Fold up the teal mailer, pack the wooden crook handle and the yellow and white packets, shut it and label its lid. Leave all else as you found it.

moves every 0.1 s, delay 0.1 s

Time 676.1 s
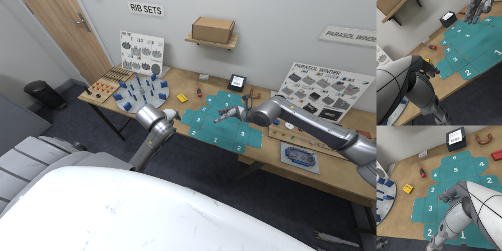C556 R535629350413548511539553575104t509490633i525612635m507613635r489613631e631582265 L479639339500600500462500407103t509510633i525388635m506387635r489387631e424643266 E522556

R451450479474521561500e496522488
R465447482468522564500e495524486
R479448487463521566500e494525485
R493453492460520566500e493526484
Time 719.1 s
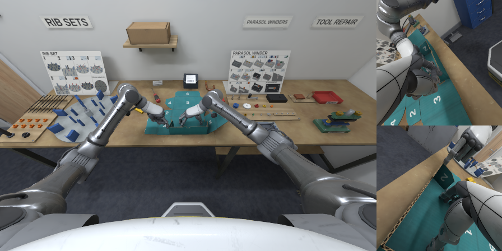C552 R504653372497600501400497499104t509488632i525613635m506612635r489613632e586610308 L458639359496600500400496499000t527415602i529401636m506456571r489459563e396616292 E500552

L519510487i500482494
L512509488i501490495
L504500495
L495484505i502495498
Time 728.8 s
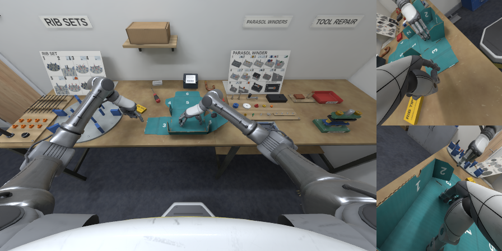C552 R504653372497600502400497499104t509489632i525613635m507613635r489613632e585610308 L413643374482598498402482490000t527415602i531381631m506456571r489459563e381603292 E500552

L501510501
hold
Rm497500502 L501500500
hold
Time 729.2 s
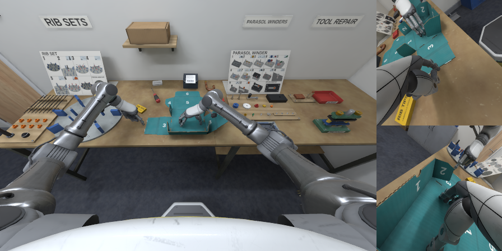C552 R504653372497600501400497499104t509489632i525613635m507613635r489613632e585610308 L412648374481598498402481490000t527415602i531381631m506456571r489459563e382605292 E500552

L501501500
L502506501500500502500
L504510501500500504500
L507507501
L509502500
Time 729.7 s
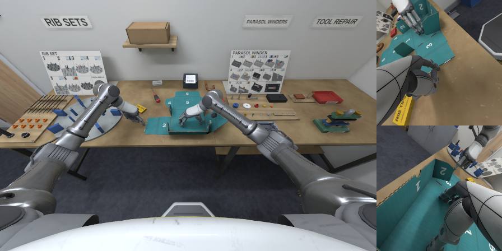C552 R504653372496600501400496499104t509489632i525613635m506613635r489613632e585610308 L413651374478598498403478490000t527415602i531381631m506456571r489459563e383605292 E500552

L507502500
L504503500500500499500
Rm498500501 L499509500501500488500
L495516500502500477500i501495498
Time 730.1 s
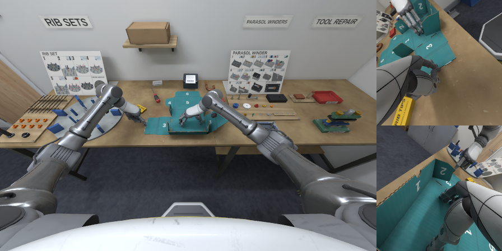C552 R504653372496600502400496499104t509489632i525613635m506613635r489613632e585610308 L415651374479598498403479490000t527415602i530385632m506456571r489459563e384606292 E500552

L494520499503500471500
L496519499503500470500i501494497
L499509500502500479500i501493497
L502495501501500491500
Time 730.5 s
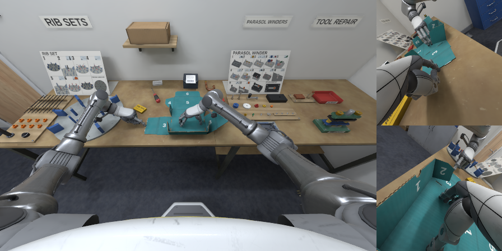C552 R504653372497600502400497499104t509489632i525613635m506612635r489613632e585610308 L415658374519598502402519490000t527415602i530384632m506456571r489459563e385610288 E500552

Rm498501502 L505482501501500497500
L509474500i501493498
L515469500i501492497
L522466501
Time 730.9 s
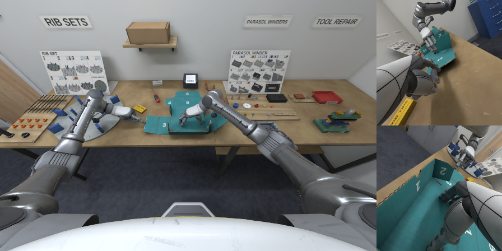C552 R504653372496600502400496499104t509489632i525613635m507612635r489613632e585610307 L416652374528596503404528491000t527415602i531385632m506456571r489459563e384610288 E500552

L531464501499500502500i502491497
L537465501499500504500i501495499
Rm498501501 L543470501499500505500i499503501e511500511
L549477501499500505500i499505502
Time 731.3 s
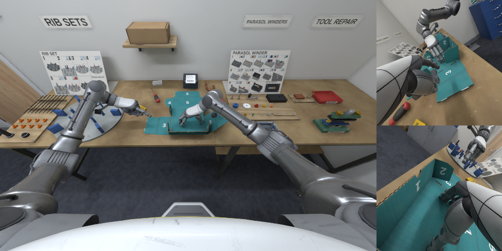C552 R504653372496600501400496499104t509489632i525613635m507613636r489613632e585610308 L428637374524597503404525490000t527415602i532376629m506456571r489459563e383609289 E500552

Rm498501501 L553484501499500507500i499504501
L552489501499500509500
L547495501499500510500
L540500501499500510500
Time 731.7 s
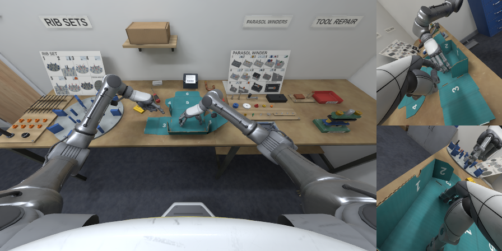C552 R504653372496600501400496499104t509489632i525613635m507613635r489613632e585610308 L449629374513599501401513490000t527415602i531381631m506456571r489459563e391608297 E500552

L530504501500500508500
L520503501500500505500
L500492500500500500500
L481479500500500497500
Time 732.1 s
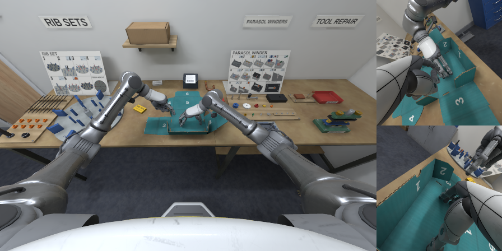C552 R504653372497600501400497499104t509489632i525613635m507613635r489613632e585610308 L462630374501600500401501490000t527415602i531381631m506456571r489459563e398607303 E500552

L471470500
L470467500500500499500
L481479500
hold
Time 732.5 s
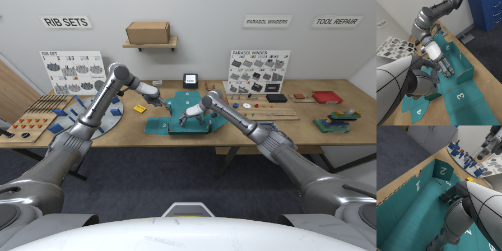C552 R504653372497600502400497499104t509489632i525613635m507613635r489613632e585610307 L453618374503600501401503490000t527415602i531381631m506456571r489459563e392602303 E500552

Rm498501501 L500500501
hold
L499500500
L488500500500500501500e498500499
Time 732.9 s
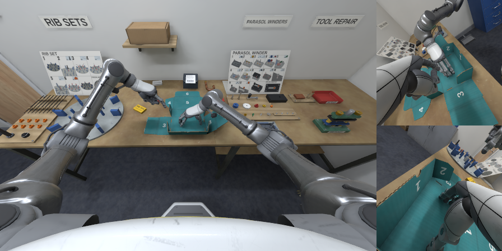C552 R504653372497600501400497499104t509489632i525613635m507613635r489613632e585610307 L451616374503600500401503490000t527415602i531381631m506456571r489459563e391601303 E500552

L476501500500500503500
L464502500499500504500
L455503500499500505500
L449503500499500506500
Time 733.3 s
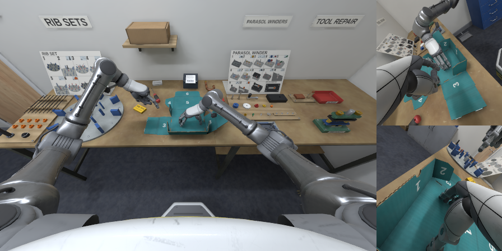C552 R504653372497600502400497499104t509489632i525613635m507613635r489613632e585610308 L439616374499600500401499490000t527415602i531381631m506456571r489459563e387599301 E500552

Rm497501501 L447505500499500506500
L453516500499500507500
L463530500499500508500
L477543501499500508500
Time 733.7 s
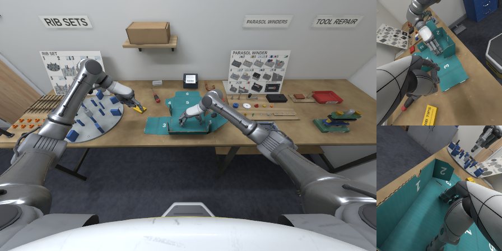C552 R504653372497600502400497499104t509489632i525613635m506613635r489613632e585610308 L417621374490599499401490490000t527415602i531381631m506456571r489459563e378595296 E500552

L490550501499500507500
L499547501500500505500
L502539500
Rm498500501 L502528500
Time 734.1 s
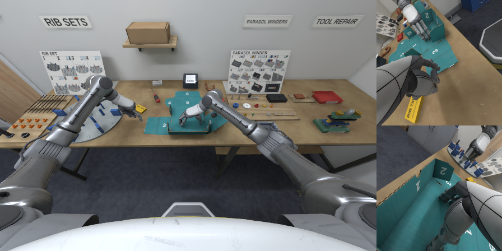C552 R504653372497600501400497499104t509489632i525613635m506613635r489613632e585610308 L412641374482598498402482490000t527415602i531381631m506456571r489459563e379600293 E500552

L501520500
L501509500
L501502500
hold
